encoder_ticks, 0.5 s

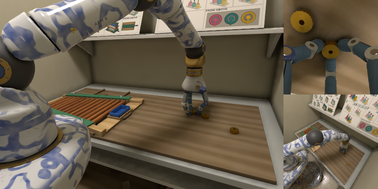R joints 37 59 19 70 -20 54 -104, 580 -260 827, 0 0 -100, 1 100 0, 25, tips 0 -21 147, 18 11 147, -17 10 147. Torso joints 539. Base. Camera -131 -392 1147, 84 43 -32, 44 -90 -5
2470,2721,2263,2846,1820,2662,860,25,0,-21,147,18,11,147,-17,10,147,539,0,0,2048

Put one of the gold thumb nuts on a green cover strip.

2470,2720,2263,2846,1820,2661,860,6,0,-12,144,8,5,142,-7,4,142,539,0,0,2048
